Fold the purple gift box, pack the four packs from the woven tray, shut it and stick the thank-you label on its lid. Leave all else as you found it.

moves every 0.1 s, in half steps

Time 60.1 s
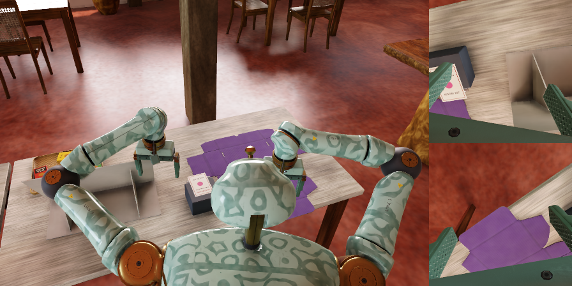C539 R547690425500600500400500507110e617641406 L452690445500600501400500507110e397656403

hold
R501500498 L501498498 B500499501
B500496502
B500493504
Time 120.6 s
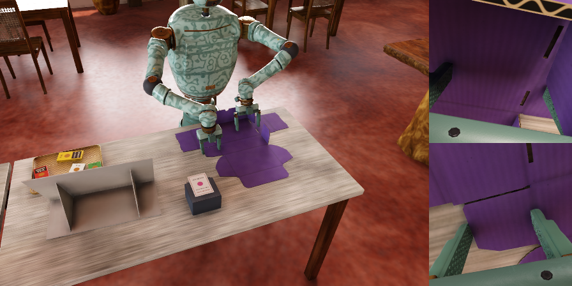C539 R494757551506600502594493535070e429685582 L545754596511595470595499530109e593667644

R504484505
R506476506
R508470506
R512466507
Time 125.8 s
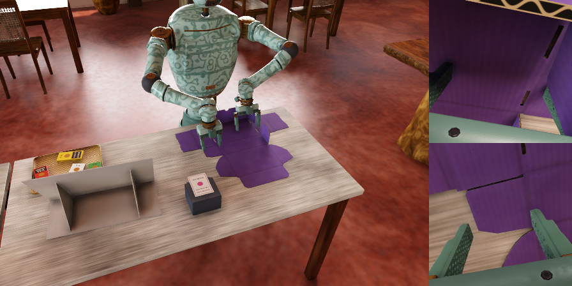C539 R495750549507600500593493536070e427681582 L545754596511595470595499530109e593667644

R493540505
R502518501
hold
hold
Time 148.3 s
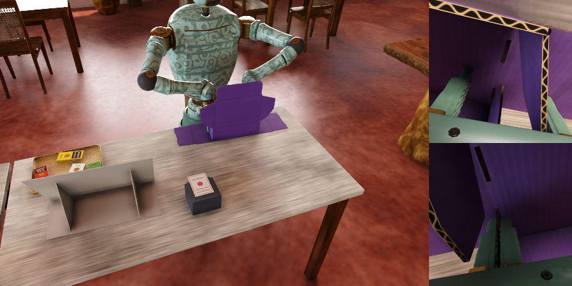C539 R493753585508594467597500524002e423677581 L550751608510591461597500525064e603666654

L502514467
R499510497 L508512472498500499490
L509506480496500500500
L506504485494500499500
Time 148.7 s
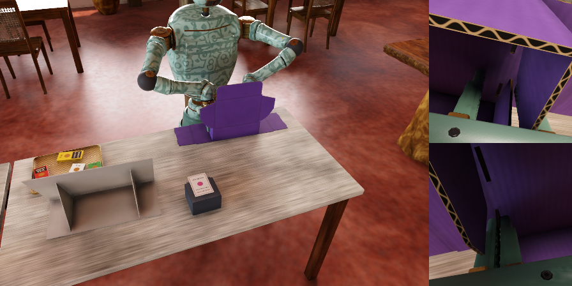C539 R493753585508594467597500524002e423678581 L551752603511592461597500526036e601667652

hold
hold
hold
R499510497503500499490 L502502501499500502482
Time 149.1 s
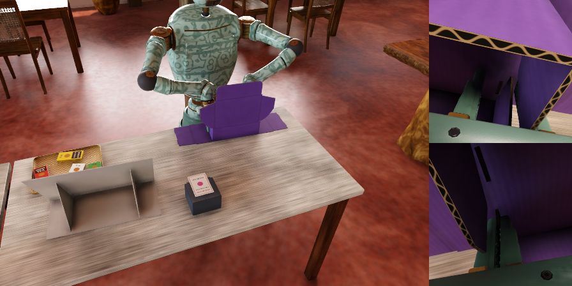C539 R493753585508594467597500524002e423677581 L551752601511591460597500526036e601667652

L504504502499498502464
L505506503
L504506502
hold
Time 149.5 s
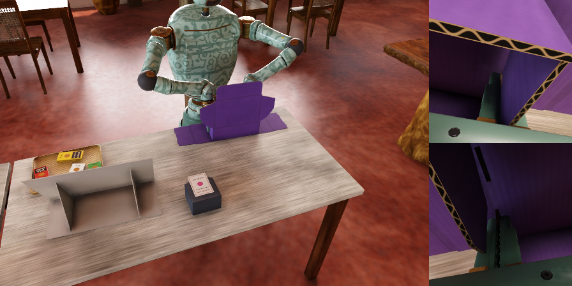C539 R493753585508594467597500524002e423678581 L552752602511591460596500527003e602667652

R499508497504500500530
R498506495
R497498494
R495478502
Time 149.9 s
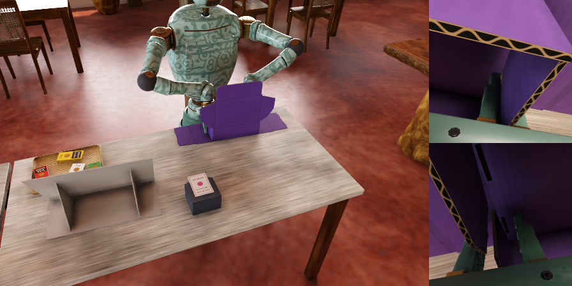C539 R493753584508594468597500524032e423677581 L552752602511591460596500527003e602667652

R496460512
R492432523e496450491
R481406528503498499503
R455406517512496495500
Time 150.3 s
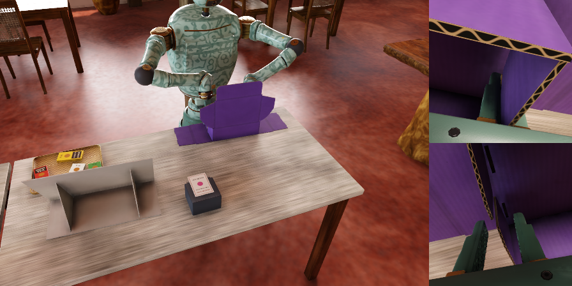C539 R491739588509595469597499524035e420668580 L552752602511591460596500527003e602667652

R428422498522496489500
R410440482528494485500
R403452474532494483500
R400462472533494481500 L499506502497500510500
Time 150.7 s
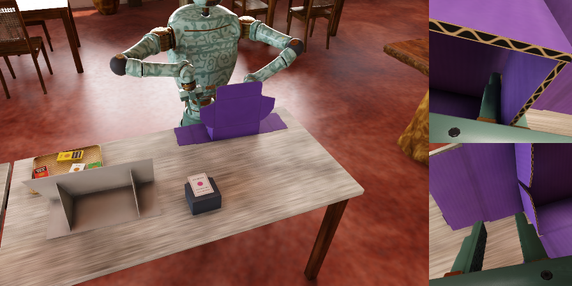C539 R473725586520597488595484526035e390661590 L552752602511591460596500527003e602667652

R404470472530494482500 L500504500493500517500
R440482482519496490500 L500504500494500515500
R478494491
L500506500
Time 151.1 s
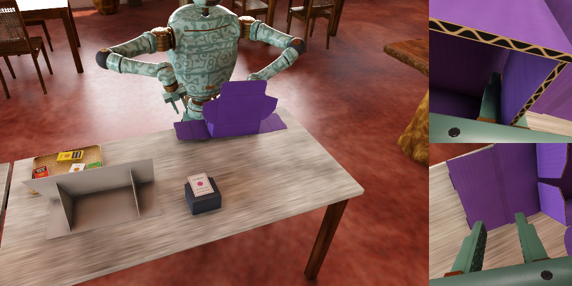C539 R460721582529596502592472526035e375661602 L552752602504591458596508526003e605668657

R500500500500500500500
hold
hold
R453504491509500491500 L500506500496500512500
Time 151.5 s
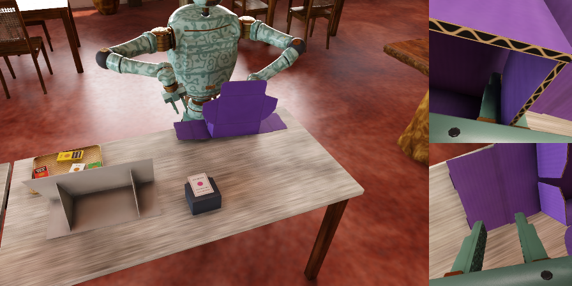C539 R460721582529596502592472526035e375661602 L552752602504590458596508526003e605668657

R409510483515500481500 L500504500492498523500
R396528479513500475500 L500506500493498526500
R415550477509500478500 L500506500494498520500
R452572484506500485500 L502506501496500512500
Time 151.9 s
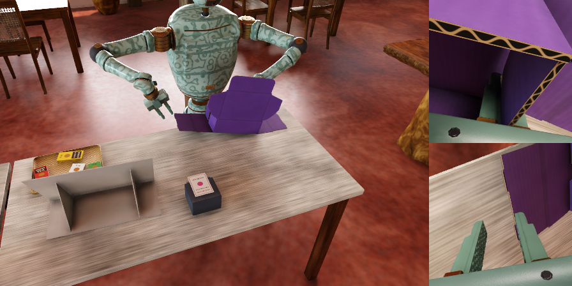C539 R440727579543589511586455523035e362662618 L552752602491588454594523526003e610670664

R484586492501500489495
R519582503501500494500
R544566512
R566540517
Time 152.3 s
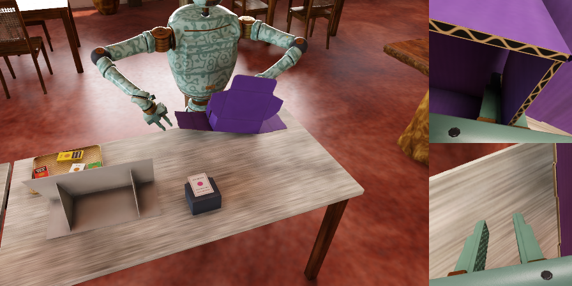C539 R442744579548587513584450522030e365666614 L553752602489588454593525526003e610670665

R574512519498500499506
R561470517 L498506499502498492500e491496482
R543440514498500499510e508486489 L497506501505500482500
R545440513498500504500e516482479 L496506500505500478500
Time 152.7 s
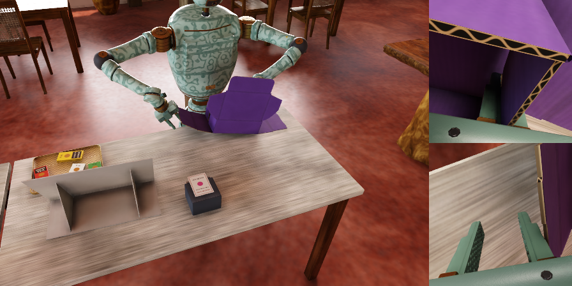C539 R455739582549587512584450522042e369666609 L553752602495589455595519526003e608669662

R560456516499500506508 L497506501506500476500
R564474520502500501500 L498506499506500476500
R559486520503498495510 L498506499506500480500
R565490523503498490500
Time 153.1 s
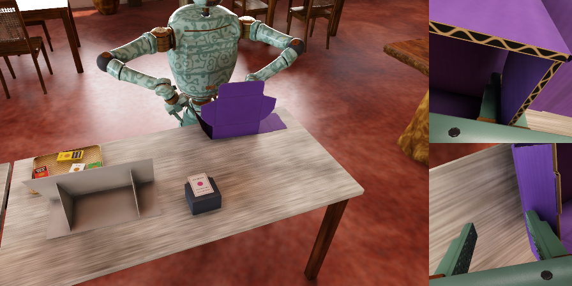C539 R468733585548587512584451522059e375666601 L552752602509591459596502526003e603668653

R572490522503500490505
R576500522502500492500 L502506501
R577512521
R568522518500500500500
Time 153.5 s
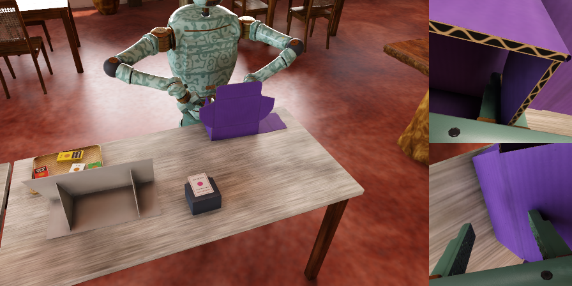C539 R484733590552584513581446522064e386668593 L552752602511591459596500526003e602667652

R557528517498500508496 L500506500500500500500
R543528514494500528500e591490453
R531526510488500548487
R516528504483500557500
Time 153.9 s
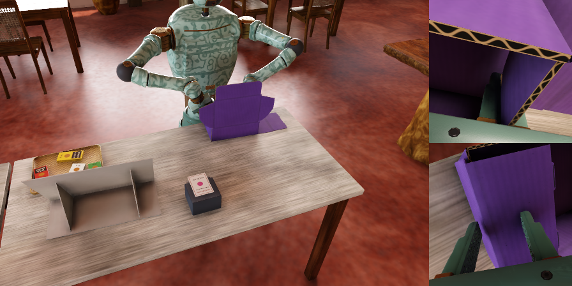C539 R494739593536593510590463523047e404667583 L552752602512591460596500526003e602667652

R500532500484500555494
R492532498487500545500
R489536494488500532492
R493540483468500513500
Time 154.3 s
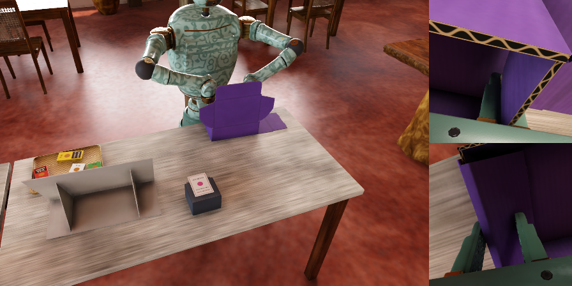C539 R493744592504600499597497525033e425662579 L552752602511591460596500526003e602667652

R502542471451502494500
R504530471450502487500
R504522475461500488500
R498514483478500495500
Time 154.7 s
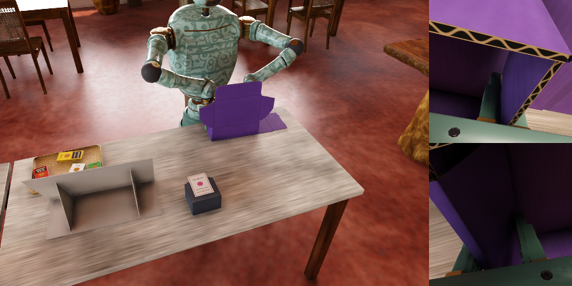C539 R494751587509594467597499525033e430666579 L552752602511591460596500526003e602667652

R490508493492500498467
R488502496
R490500497
R498500499
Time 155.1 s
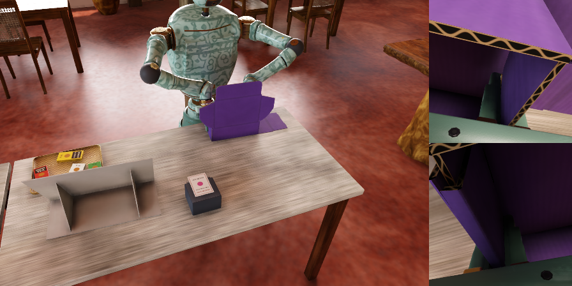C539 R492752585510593463597500525009e428667579 L552752602511591460596500526003e602667652

hold
L500506500
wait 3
R499506497501500498509
R498512495
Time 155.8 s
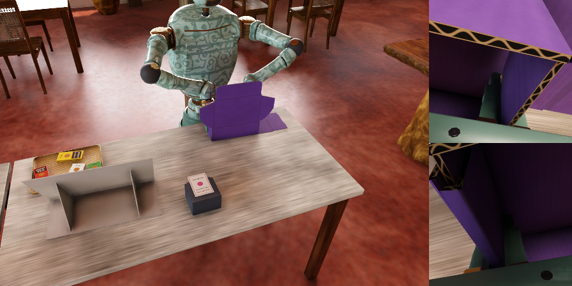C539 R492752585510593463597500526009e428667579 L552752602511591460596500526003e602667652

R498518495
R497520496
hold
hold
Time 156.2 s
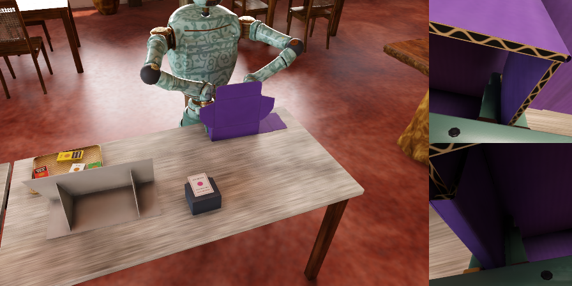C539 R492754585510593463597500526009e428668579 L552752602511591460596500527003e602667652

hold
R498512499
R498514499
hold
R498512499500500500510
R498512499500500500506
R498512499
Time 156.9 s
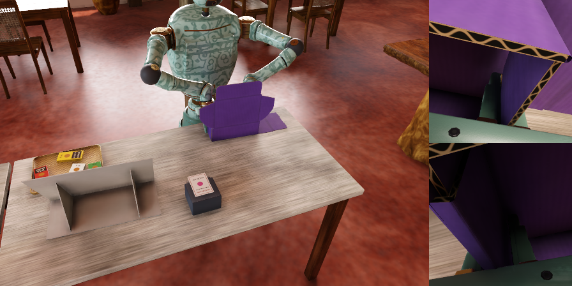C539 R492754585509593464597500526015e428669579 L552752602511591460596500526003e602667652

hold
R498510499498500499500
hold
R498512499
hold
